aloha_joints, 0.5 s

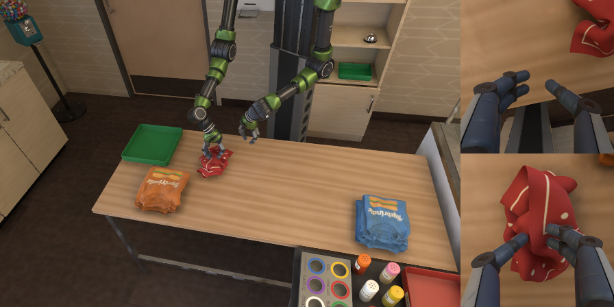R joints -15 22 45 44 -73 57, 548 -14 64, 18 10 -98, 48 -88 0, 26, tips 0 -23 146, 12 21 147, -12 21 147. L joints -15 -12 94 39 -69 103, 378 74 102, 0 0 -100, 14 -99 0, 22, tips 0 20 146, 12 -19 147, -12 -19 147. Torso joints 843. Base. Camera 1240 780 1190, -49 -48 -73, -65 76 -6
[-0.265, -0.202, 1.635, 0.684, -1.202, 1.798, 0.18, 0.000, 0.020, 0.146, 0.012, -0.019, 0.147, -0.012, -0.019, 0.147, -0.262, 0.382, 0.791, 0.763, -1.273, 0.990, 0.21, 0.000, -0.023, 0.146, 0.012, 0.021, 0.147, -0.012, 0.021, 0.147, 0.843, 0.000, 0.000, 0.000]

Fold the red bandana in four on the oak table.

[-0.265, -0.202, 1.636, 0.684, -1.202, 1.798, 0.18, 0.000, 0.019, 0.146, 0.012, -0.019, 0.147, -0.012, -0.019, 0.147, -0.263, 0.396, 0.756, 0.768, -1.258, 0.974, 0.21, 0.000, -0.023, 0.146, 0.012, 0.021, 0.147, -0.012, 0.022, 0.147, 0.843, 0.000, 0.000, 0.000]
